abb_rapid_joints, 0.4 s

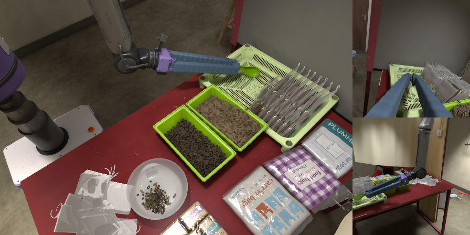R joints 47 75 101 -25 -64 -10, 812 -616 87, 85 -36 -38, -31 -93 19, 4. Torso joints 272. Camera 272 -1073 774, 28 48 -83, 80 -59 -7
MoveAbsJ [47.3,75.2,100.8,-25.2,-64.0,-10.1], vmax, fine, tool0;
g_MoveTo 4.1;
Set_torso [272.0];

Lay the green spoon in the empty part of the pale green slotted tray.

MoveAbsJ [47.3,76.6,99.8,-24.9,-65.0,-10.7], vmax, fine, tool0;
g_MoveTo 0.0;
